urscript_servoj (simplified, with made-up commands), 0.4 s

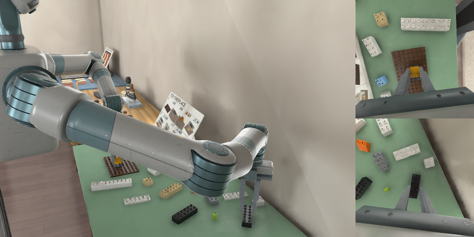R joints 66 47 -76 83 -105 84 -12, 657 -372 52, 0 0 -100, 72 -70 0, 29. L joints 84 43 -118 134 63 -71 -1, 397 196 47, 0 0 -100, -99 13 0, 31. Torso joints 723. Base. Camera 19 -996 675, 47 81 -34, 86 -50 0
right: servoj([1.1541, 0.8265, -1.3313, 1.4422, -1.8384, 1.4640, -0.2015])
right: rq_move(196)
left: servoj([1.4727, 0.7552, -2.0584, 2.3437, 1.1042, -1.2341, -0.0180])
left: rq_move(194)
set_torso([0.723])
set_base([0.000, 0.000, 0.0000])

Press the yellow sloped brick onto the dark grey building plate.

left: servoj([1.4491, 0.7534, -2.0646, 2.3282, 1.0806, -1.2261, -0.0122])
left: rq_move(255)
